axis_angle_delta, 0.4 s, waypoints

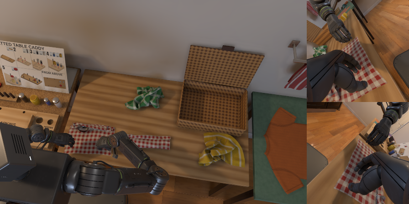R 309 -117 48, -1 0 -100, 0 100 0, 30, tips 13 18 104, 18 60 105, 4 61 105, -11 61 102, -23 62 92. L 295 95 50, 0 0 -100, -20 98 0, 30, tips 13 -18 105, 18 -61 105, 3 -61 105, -10 -61 102, -23 -62 92. Base. Camera -51 -435 1420, 45 6 -89, 15 -99 1

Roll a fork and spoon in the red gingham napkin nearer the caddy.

right position: -1.3 -0.5 -2.2; rotation: 0.01 0.11 0.99 0.5; gripper: 2.9; thumb: 0.0 0.0 0.0; index: 0.0 0.0 0.0; middle: 0.0 0.0 0.0; ring: 0.0 0.0 0.0; little: 0.0 0.0 0.0
left position: -2.3 -0.5 -2.1; rotation: 0.00 -0.01 1.00 2.7; gripper: 2.9; thumb: 0.0 0.0 0.0; index: 0.0 0.0 0.0; middle: 0.0 0.0 0.0; ring: 0.0 0.0 0.0; little: 0.0 0.0 0.0
base: 0.0 0.0 0.0
